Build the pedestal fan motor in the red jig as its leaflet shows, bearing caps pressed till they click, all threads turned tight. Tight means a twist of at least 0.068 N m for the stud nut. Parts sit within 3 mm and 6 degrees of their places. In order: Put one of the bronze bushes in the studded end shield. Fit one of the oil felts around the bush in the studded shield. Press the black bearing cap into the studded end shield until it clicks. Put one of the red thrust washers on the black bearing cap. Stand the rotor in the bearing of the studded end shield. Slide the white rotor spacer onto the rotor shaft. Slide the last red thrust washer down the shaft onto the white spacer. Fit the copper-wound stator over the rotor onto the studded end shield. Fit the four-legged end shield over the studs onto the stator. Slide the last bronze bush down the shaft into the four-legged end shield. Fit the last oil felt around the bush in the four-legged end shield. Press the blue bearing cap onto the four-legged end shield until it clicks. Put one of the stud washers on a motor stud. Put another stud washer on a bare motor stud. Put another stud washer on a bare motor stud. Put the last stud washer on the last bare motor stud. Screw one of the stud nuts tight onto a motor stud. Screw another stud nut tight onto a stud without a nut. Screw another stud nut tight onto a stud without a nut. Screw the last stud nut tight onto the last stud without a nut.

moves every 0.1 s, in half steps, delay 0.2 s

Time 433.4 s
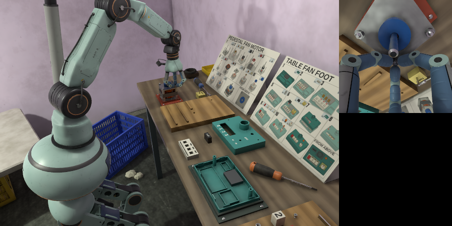C530 R494637557501600501581499558011t500486634i512507634m488506634e443528503

R500500500500502500500
R500500500500556500500t500502498i497498497m502499498
R500502500500596500500t500505496i493496494m505497495
R500504500500610500500
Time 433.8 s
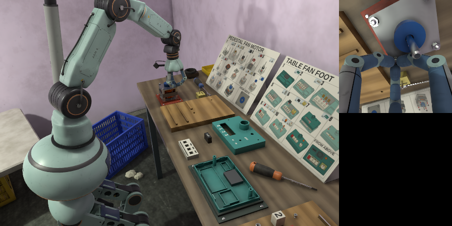C530 R494636557501600501566499575005t500490634i509505635m491505634e443528503

R500502500500596500500t500505496m506497496
R500502500500554500500t500505496m507497495
R500502500500518500500t500506496i493495494m508497495
hold
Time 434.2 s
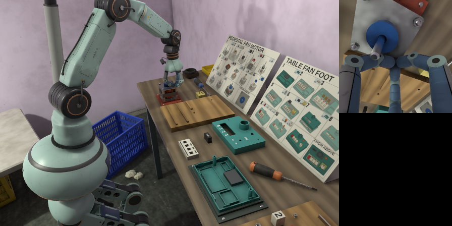C530 R494636557501600500599499511005t500490633i509506634m491504633e443528503

Rt500507495i492493493m509496494
R502500500500498500500t500504497i494495496m506498496
R502500500500496500500t500501499i499499499m502499499
R502502500500480500500t500498500i501501500m499501500
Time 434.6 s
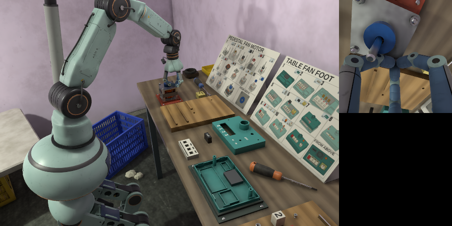C530 R494636557501600500600499510004t500490633i508506633m491504633e443528503

R500502500500440500500t500496500i504502500m497502500
R500500500500406500500
R500500500500392500500
R500500500500404500500t500506500i495496500m505498500
